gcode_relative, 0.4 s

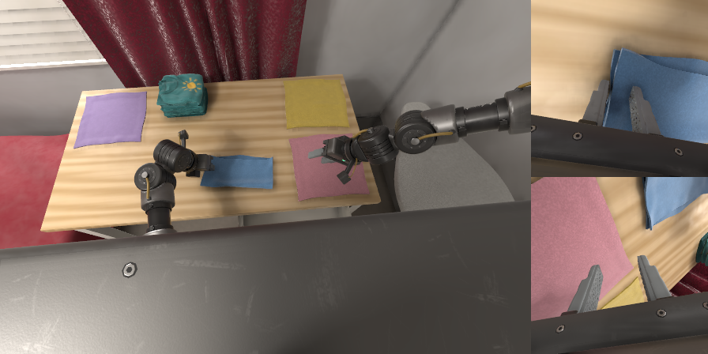R 450 -207 960, 33 47 -82, 12 84 53, 46. L 494 168 869, 27 -23 -93, -16 -97 19, 28. Base. Camera 108 -6 1616, 40 -4 -91, -9 -100 0

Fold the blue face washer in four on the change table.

T2 G91 G1 X-0.9 Y-3.4 Z-0.6 A-3.7 B0.2 C0.3 S18.4
